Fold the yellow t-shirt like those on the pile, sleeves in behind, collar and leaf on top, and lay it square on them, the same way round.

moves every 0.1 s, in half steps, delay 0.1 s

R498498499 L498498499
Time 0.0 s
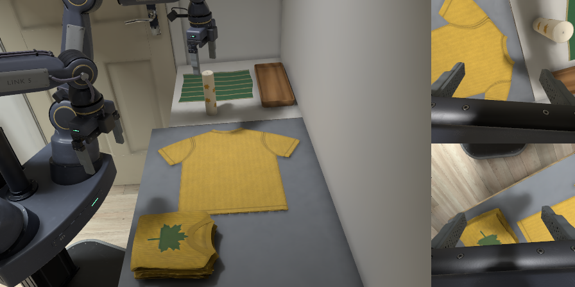C538 R422639422500600500539500592110e361561377 L482627513500600500539500592110e404565509

B502502505
B506506517
B512511533
B518517547
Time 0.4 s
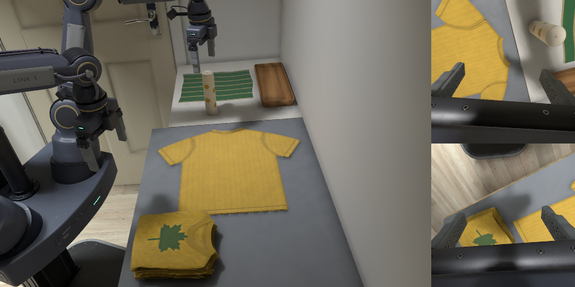C538 R425638425500600500536500593110e364561378 L482627518500600500536500593110e404565510

B522521557
B524524564
L496498499 B524525567
B523524565
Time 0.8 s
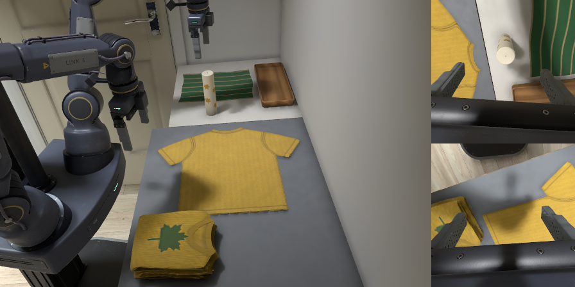C538 R440639445500600500518500598110e387561386 L479627547500600500518500598110e404565524

B521521559
B518517550
B514513537
B508507520
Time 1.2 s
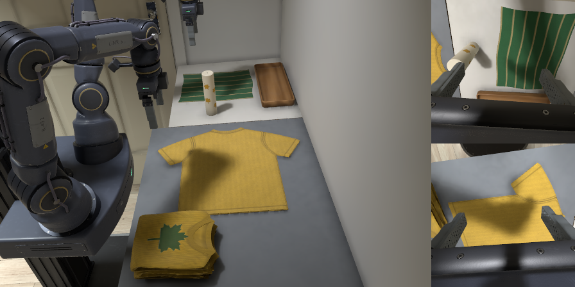C538 R449639466500600500501500600110e408561400 L470627573500600500501500600110e400565538

hold
hold
R497500497
hold
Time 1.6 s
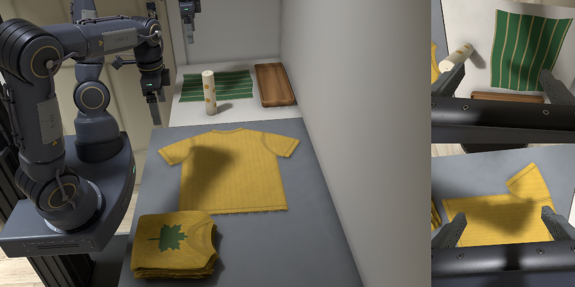C538 R450638468500600500499500600110e412561403 L469627576500600500499500600110e399565541

R500500500
hold
hold
R501500492500496500500 L496498488500504500500
